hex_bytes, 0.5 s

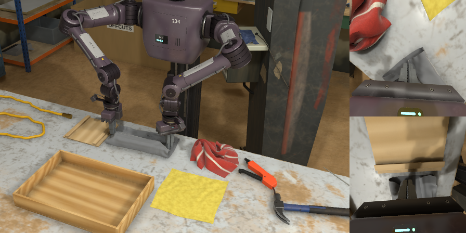R -239 1075 1602, 0 100 0, 34 0 94, 2. L 14 1084 1520, -1 100 0, -89 -1 -45, 3. Base. Camera 1114, 2 53 85, 100 -3 0

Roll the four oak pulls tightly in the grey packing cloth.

8037BE86E8018107FBF6A84084584E800800800F5C800800800
